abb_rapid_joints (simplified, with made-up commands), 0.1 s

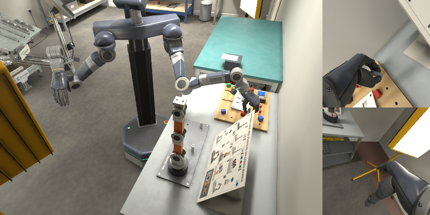R joints 84 60 -29 112 69 -115 -2, 348 -437 259, 0 0 -100, 100 0 0, 96, tips 15 -12 123, 21 106 124, 4 106 125, -13 107 122, -28 104 102. L joints 5 63 58 74 -40 -73 -21, 544 548 119, 1 1 -100, -72 -69 -1, 8, tips 16 -34 124, 24 -56 125, 7 -58 126, -10 -42 57, -22 -42 52. Torso joints 502. Base. Camera 1328 -74 972, -73 11 -67, 18 98 -3
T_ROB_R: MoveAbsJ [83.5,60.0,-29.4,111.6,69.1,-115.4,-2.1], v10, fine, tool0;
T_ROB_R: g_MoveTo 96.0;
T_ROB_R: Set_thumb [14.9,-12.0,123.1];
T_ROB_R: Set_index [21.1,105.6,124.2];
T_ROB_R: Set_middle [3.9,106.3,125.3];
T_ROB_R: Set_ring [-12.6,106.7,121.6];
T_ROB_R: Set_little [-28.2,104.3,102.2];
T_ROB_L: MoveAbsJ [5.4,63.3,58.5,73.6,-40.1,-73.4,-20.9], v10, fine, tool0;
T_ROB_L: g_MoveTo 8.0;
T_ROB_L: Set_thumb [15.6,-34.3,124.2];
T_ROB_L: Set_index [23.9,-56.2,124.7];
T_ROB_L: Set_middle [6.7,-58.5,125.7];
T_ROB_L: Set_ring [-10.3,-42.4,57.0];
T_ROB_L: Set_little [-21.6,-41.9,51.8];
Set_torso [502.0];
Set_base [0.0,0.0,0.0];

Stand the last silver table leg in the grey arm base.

T_ROB_R: MoveAbsJ [83.6,60.0,-29.4,111.6,69.1,-115.3,-2.1], v10, fine, tool0;
T_ROB_L: MoveAbsJ [-4.0,61.9,58.3,83.0,-46.2,-77.6,-13.6], v400, fine, tool0;
T_ROB_L: g_MoveTo 0.0;
T_ROB_L: Set_thumb [16.1,-42.8,121.9];
T_ROB_L: Set_index [23.1,-53.1,123.5];
T_ROB_L: Set_middle [6.2,-53.1,123.9];
T_ROB_L: Set_ring [-10.6,-42.7,56.8];
T_ROB_L: Set_little [-21.2,-41.7,52.0];
